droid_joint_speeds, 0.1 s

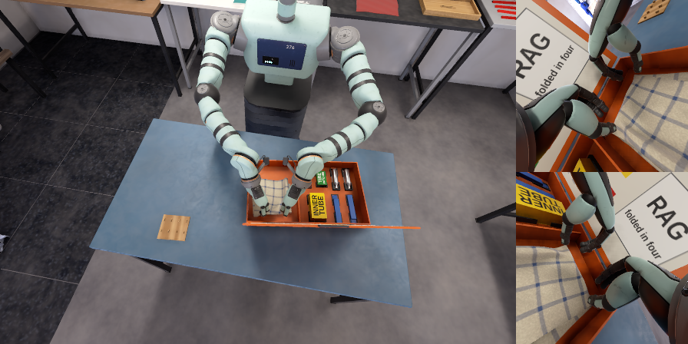R joints 85 20 -64 49 83 -58 28, 681 21 60, 2 1 -100, 82 57 3, 22, tips 13 22 105, 18 57 106, 4 57 105. L joints 79 42 -67 75 74 -64 57, 666 111 60, 2 -1 -100, -96 29 -3, 22, tips 13 -22 105, 18 -57 106, 3 -57 106. Torso joints 213. Base. Camera 1000 49 879, -49 -7 -87, -17 99 2

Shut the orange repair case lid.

[0.04, 0.68, -0.29, 1.46, -0.07, -0.33, 1.12, 0.72, 0.000, 0.000, 0.000, 0.000, 0.000, 0.000, 0.000, 0.000, 0.000, 0.06, 0.44, -0.05, 1.09, 0.02, -0.48, 0.85, 0.73, 0.000, 0.000, 0.000, 0.000, 0.000, 0.000, 0.000, 0.000, 0.000, 0.011, 0.000, 0.000, 0.00]
